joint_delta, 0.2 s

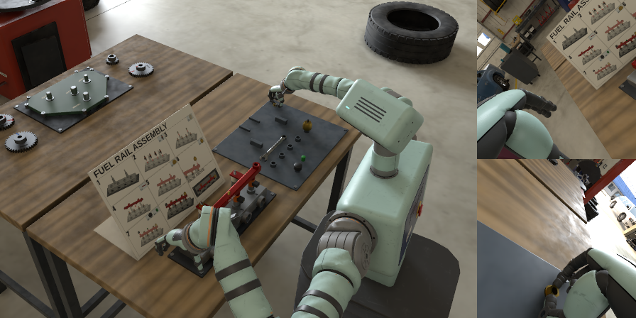R joints 55 69 -52 48 88 -50 33, 602 -592 -1, 0 0 -100, 91 -42 0, 6, tips 15 25 90, 15 50 92, 6 37 54. L joints -19 88 60 122 124 -104 60, 359 424 273, 0 0 -100, -100 0 0, 81, tips 13 10 103, 18 -89 104, 3 -89 105. Torso joints 238. Base. Camera -67 970 1170, 35 -67 -66, -87 -49 3

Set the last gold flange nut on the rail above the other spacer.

R490523498553490500532494t500505498i501495498m500500500 L500499501500500499500500 B500500500
